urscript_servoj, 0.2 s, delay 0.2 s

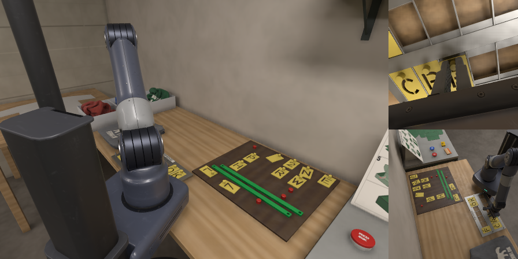R joints -46 47 107 -3 27 73, 317 257 37, 0 -3 -100, -41 -91 3, 11. Torso joints 549. Base. Camera -352 -372 625, 80 40 -45, 44 -90 -1
servoj([-0.7988, 0.8174, 1.8650, -0.0501, 0.4791, 1.2703])
rq_move(230)
set_torso([0.549])
set_base([0.000, 0.000, 0.0000])

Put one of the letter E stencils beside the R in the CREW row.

servoj([-0.7937, 0.8170, 1.8660, -0.0514, 0.4782, 1.2657])
rq_move(239)
set_base([0.000, 0.000, 0.0001])
